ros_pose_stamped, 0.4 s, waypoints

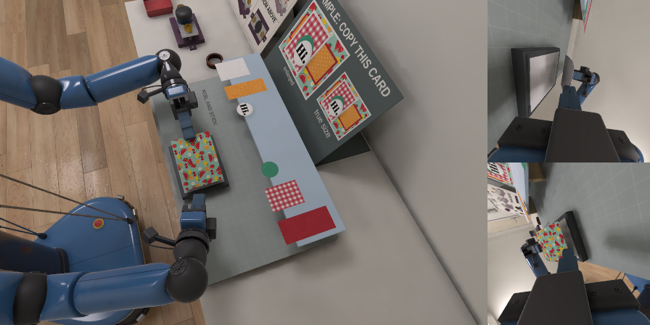R 555 -135 943, 26 81 -53, -16 -50 -85, 0. L 577 35 964, 0 -98 -19, 0 -19 98, 0. Base. Camera 561 -385 1630, 17 41 -90, 95 -32 3
right_pose: {position: {x: 0.5546, y: -0.1346, z: 0.9434}, orientation: {x: -0.863, y: 0.137, z: -0.075, w: 0.480}}
right_gripper: {position: 0.0000}
left_pose: {position: {x: 0.5766, y: 0.0349, z: 0.9643}, orientation: {x: 0.770, y: 0.002, z: 0.001, w: 0.637}}
left_gripper: {position: 0.0000}
base: {forward: 0.0000, left: 0.0000, turn_left: 0.000}

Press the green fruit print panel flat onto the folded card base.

right_pose: {position: {x: 0.5646, y: -0.1027, z: 0.9357}, orientation: {x: -0.863, y: 0.137, z: -0.076, w: 0.481}}
left_pose: {position: {x: 0.5764, y: 0.0395, z: 0.9430}, orientation: {x: 0.777, y: 0.000, z: 0.003, w: 0.630}}
base: {forward: 0.0002, left: 0.0000, turn_left: 0.000}
